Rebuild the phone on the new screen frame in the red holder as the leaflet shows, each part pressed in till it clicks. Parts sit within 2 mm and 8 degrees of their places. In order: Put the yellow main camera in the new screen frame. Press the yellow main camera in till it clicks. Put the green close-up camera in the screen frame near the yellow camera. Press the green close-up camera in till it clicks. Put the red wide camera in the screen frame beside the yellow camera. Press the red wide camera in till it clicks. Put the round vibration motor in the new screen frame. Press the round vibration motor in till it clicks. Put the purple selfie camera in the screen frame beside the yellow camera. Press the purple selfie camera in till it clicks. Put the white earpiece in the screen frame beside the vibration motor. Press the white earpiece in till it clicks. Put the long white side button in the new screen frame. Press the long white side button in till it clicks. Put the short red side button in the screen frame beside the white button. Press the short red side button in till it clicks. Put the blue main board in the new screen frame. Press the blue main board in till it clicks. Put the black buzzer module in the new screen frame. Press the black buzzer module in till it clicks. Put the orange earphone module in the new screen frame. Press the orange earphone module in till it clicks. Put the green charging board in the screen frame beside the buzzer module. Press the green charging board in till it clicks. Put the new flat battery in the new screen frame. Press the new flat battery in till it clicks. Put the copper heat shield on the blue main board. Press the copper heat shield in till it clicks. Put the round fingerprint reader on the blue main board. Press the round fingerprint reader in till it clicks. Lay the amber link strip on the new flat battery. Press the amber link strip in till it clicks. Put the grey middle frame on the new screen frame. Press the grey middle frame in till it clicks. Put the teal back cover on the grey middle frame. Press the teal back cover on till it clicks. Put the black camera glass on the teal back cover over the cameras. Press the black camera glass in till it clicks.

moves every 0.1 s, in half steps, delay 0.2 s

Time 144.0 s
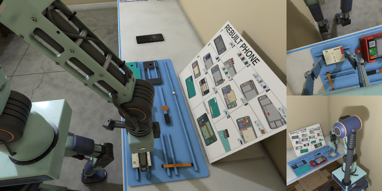C551 R493636300500600499488501599087e435501308

R500504500
R500502500
hold
hold
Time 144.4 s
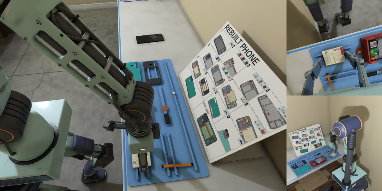C551 R493638300500600499488501599087e436502308

R500500500500500500487
hold
hold
hold
hold
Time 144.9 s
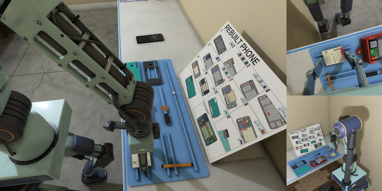C551 R493638300500600499488501599078e436502308

hold
R499482504
R499464516
R496458548
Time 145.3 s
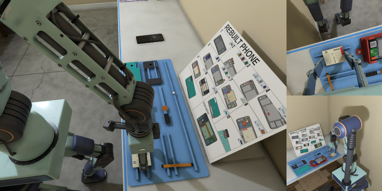C551 R493637300500600499488501599077e435501308

R496464579
R494474597
R493484603
R492494605
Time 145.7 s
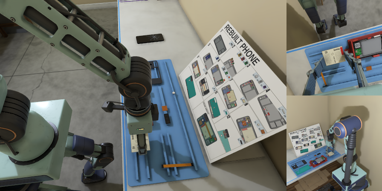C551 R493629312500600499488501599077e429499309

R492502605
R493510601
R494516597e520512541
R495520574
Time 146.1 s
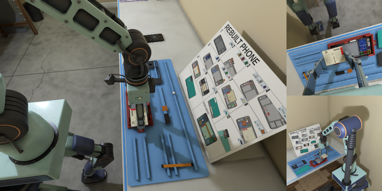C551 R491629337500600499488501599077e429500316

R496520546
R500510518502500500500
hold
R500500500
